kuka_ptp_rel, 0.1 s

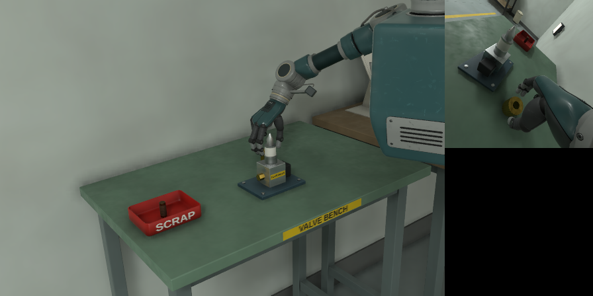R joints 84 64 -113 70 140 -52 -87, 538 -354 53, 0 0 -100, 36 93 0, 57, tips 14 11 124, 24 83 125, 6 83 125, -10 40 66, -22 39 60. Torso joints 769. Base. Camera -107 854 604, 52 -77 -37, -84 -54 -6

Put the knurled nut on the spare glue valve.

PTP_REL {A1 -0.94, A2 -0.32, A3 0.32, A4 -0.55, A5 0.33, A6 0.30, A7 -0.65}
GRIP(54.5)
SET_thumb({thumb_x 0.9, thumb_y 2.2, thumb_z 0.0})
SET_index({index_x 0.0, index_y -2.2, index_z 0.0})
SET_middle({middle_x 0.0, middle_y -2.9, middle_z 0.7})
